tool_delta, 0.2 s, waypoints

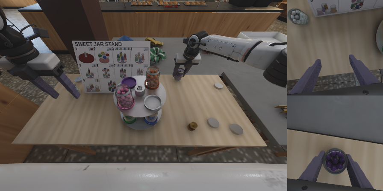R 245 444 522, 0 97 24, 100 0 0, 56. L -315 307 237, 0 100 0, 100 0 0, 76. Base. Head 0 53. Camera 495, 0 80 60, 100 0 0

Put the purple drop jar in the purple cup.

R507496459500500500490 L499500500 B500500500
